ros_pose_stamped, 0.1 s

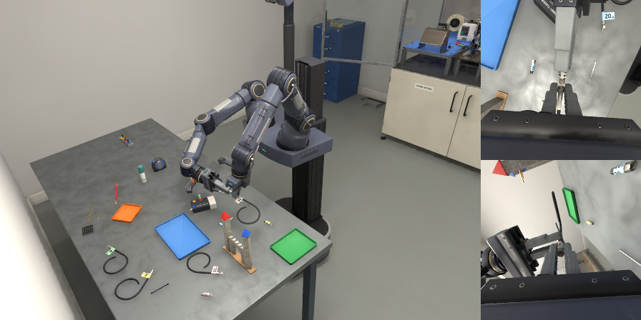R 507 270 139, -39 90 -20, -17 -29 -94, 11. L 488 312 137, 9 -24 -97, -91 -41 1, 11. Base. Camera 1006 1360 1070, -39 -74 -55, -86 51 -8
right_pose: {position: {x: 0.5070, y: 0.2695, z: 0.1387}, orientation: {x: -0.773, y: -0.054, z: 0.213, w: 0.595}}
right_gripper: {position: 0.0108}
left_pose: {position: {x: 0.4882, y: 0.3121, z: 0.1368}, orientation: {x: 0.832, y: -0.540, z: 0.103, w: 0.075}}
left_gripper: {position: 0.0115}
base: {forward: 0.0000, left: 0.0000, turn_left: 0.000}

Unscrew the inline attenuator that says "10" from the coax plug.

right_pose: {position: {x: 0.5163, y: 0.2479, z: 0.1438}, orientation: {x: -0.773, y: -0.053, z: 0.213, w: 0.595}}
right_gripper: {position: 0.0000}
left_pose: {position: {x: 0.4870, y: 0.3169, z: 0.1278}, orientation: {x: 0.837, y: -0.534, z: 0.097, w: 0.066}}
left_gripper: {position: 0.0000}
base: {forward: -0.0001, left: -0.0001, turn_left: 0.000}
